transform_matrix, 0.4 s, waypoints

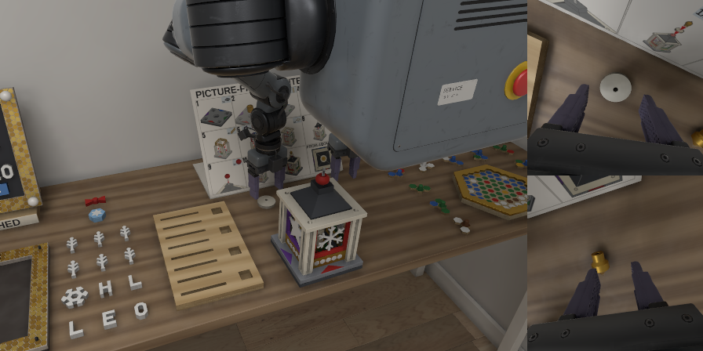R 434 -206 67, 0 0 -100, -11 -99 0, 44. L 471 10 50, -1 0 -100, 20 -98 0, 70. Base. Camera -429 420 749, 76 -34 -55, -40 -92 2
right matrix: 0.993 -0.114 0.000 0.434 -0.114 -0.993 0.000 -0.206 0.000 0.000 -1.000 0.067; gripper: 0.044
left matrix: 0.980 0.200 -0.007 0.471 0.200 -0.980 0.001 0.010 -0.006 -0.003 -1.000 0.050; gripper: 0.070
base: 0.000 0.000 0.000

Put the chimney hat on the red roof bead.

right matrix: 0.993 -0.114 0.000 0.435 -0.114 -0.993 0.000 -0.206 0.000 0.000 -1.000 0.067
left matrix: 0.978 0.208 0.003 0.471 0.208 -0.978 -0.005 0.010 0.002 0.005 -1.000 0.015
